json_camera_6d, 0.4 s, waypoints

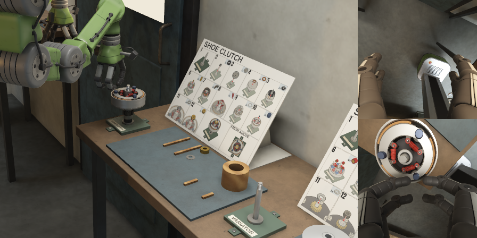R -219 -101 1642, -5 90 43, -31 40 -86, 18, tips 18 -18 130, 18 17 130, -18 16 130, -18 -16 130. L -434 -267 1885, -6 90 43, 82 29 -50, 126, tips 18 74 147, 18 -74 147, -18 -74 147, -18 74 147. Base. Camera 762, 5 -90 -43
{"right": {"position": [-0.219, -0.101, 1.642], "rotation": [0.949, 0.181, -0.256, -0.309, 0.399, -0.863], "gripper": 0.018, "thumb": [0.018, -0.018, 0.130], "index": [0.018, 0.017, 0.130], "middle": [-0.018, 0.016, 0.130], "ring": [-0.018, -0.016, 0.130]}, "left": {"position": [-0.434, -0.267, 1.885], "rotation": [0.575, -0.323, 0.752, 0.816, 0.291, -0.499], "gripper": 0.126, "thumb": [0.018, 0.074, 0.147], "index": [0.018, -0.074, 0.147], "middle": [-0.018, -0.074, 0.147], "ring": [-0.018, 0.074, 0.147]}, "base": [0.000, 0.000, 0.000]}

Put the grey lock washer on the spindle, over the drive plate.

{"right": {"position": [-0.196, -0.108, 1.620], "rotation": [0.662, 0.356, -0.660, -0.748, 0.254, -0.613], "gripper": 0.026, "thumb": [0.018, -0.021, 0.130], "index": [0.018, 0.021, 0.130], "middle": [-0.018, 0.021, 0.131], "ring": [-0.018, -0.021, 0.130]}, "left": {"position": [-0.434, -0.267, 1.885], "rotation": [0.575, -0.323, 0.752, 0.816, 0.292, -0.499], "gripper": 0.126, "thumb": [0.018, 0.074, 0.147], "index": [0.018, -0.074, 0.147], "middle": [-0.018, -0.074, 0.147], "ring": [-0.018, 0.074, 0.147]}, "base": [0.000, 0.000, 0.000]}
